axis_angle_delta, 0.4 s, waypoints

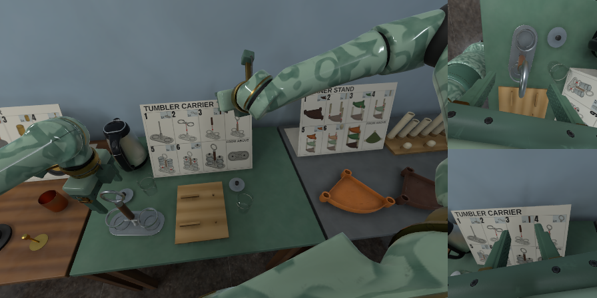R 548 -225 1142, 83 -4 -55, -5 -100 0, 40. L 456 157 1003, 1 0 -100, 91 -42 1, 85. Base. Camera 111 -30 1463, 61 -25 -75, -38 -92 0

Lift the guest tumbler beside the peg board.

right position: 0.0 0.0 0.0
left position: -2.3 -5.2 0.2; rotation: 0.14 -0.48 -0.87 20.2
base: 0.0 0.0 0.0
